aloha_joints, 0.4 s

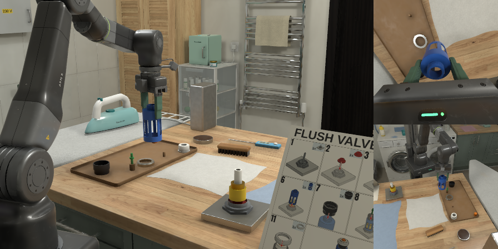R joints -1 37 68 0 75 -150, 618 -56 1059, 0 0 -100, -48 -88 0, 59. Torso joints 472. Base. Camera -639 -662 1395, 90 35 -26, 36 -93 -1
[-0.016, 0.650, 1.183, 0.002, 1.306, -2.623, 0.53, 0.472, 0.000, 0.000, 0.000]

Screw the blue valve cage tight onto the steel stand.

[0.146, 0.551, 1.282, -0.001, 1.306, -2.660, 0.50, 0.472, 0.000, 0.000, 0.000]
